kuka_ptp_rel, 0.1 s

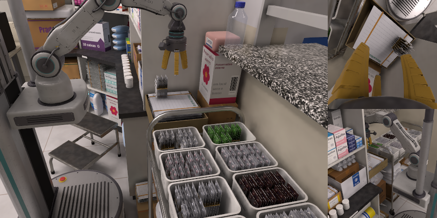R joints 0 42 68 70 -51, 573 1 252, 0 0 -100, -78 63 0, 81. Torso joints 499. Camera 325 -946 623, 18 84 -50, 98 -20 1

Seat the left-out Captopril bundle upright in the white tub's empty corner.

PTP_REL {A1 -0.90, A2 -1.04, A3 2.75, A4 -1.70, A5 0.90}
GRIP(80.7)
